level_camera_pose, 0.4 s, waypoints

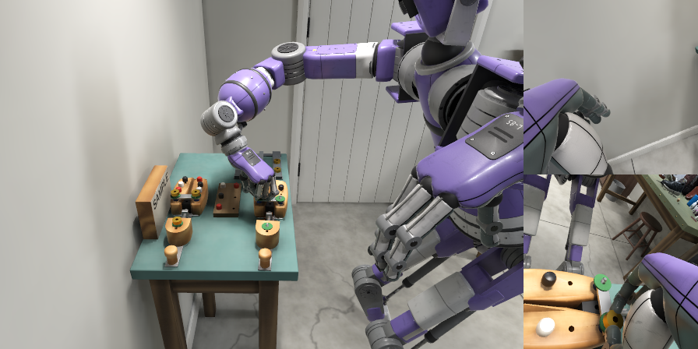R -4 523 738, 1 100 0, 81 0 -58, 5, tips 14 33 106, 18 60 107, 7 45 63, -11 43 56. L 172 241 266, 0 100 0, 99 0 17, 96, tips 15 12 123, 21 -106 124, 4 -106 125, -13 -107 122. Base. Camera 573, 0 52 85, 100 0 0
R499631434501600500581500442005t500500500i500500500m500500500r500500500 L543560317500600500599500517096t500500500i500500500m500500500r500500500 B500500500

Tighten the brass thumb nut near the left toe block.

R499631434501600500573500431000t508519488i504481489
